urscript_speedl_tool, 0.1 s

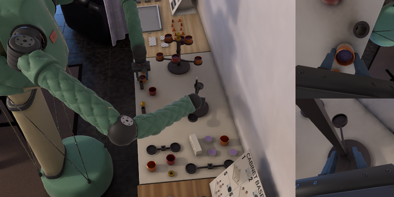R 167 1323 1247, 17 68 71, 97 0 -23, 41. L -143 1372 1507, 0 100 -1, -100 0 -6, 46. Base. Camera 1397, -6 72 69, 100 8 0

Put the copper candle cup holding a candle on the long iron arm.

speedl(in_tool([-0.029, 0.000, -0.107, 0.00, 0.00, 0.00]), a=5) # right
rq_move(161) # right
speedl(in_tool([0.001, -0.003, -0.049, 0.00, 0.00, 0.00]), a=5) # left
rq_move(170) # left
set_base([0.000, 0.000, 0.00])
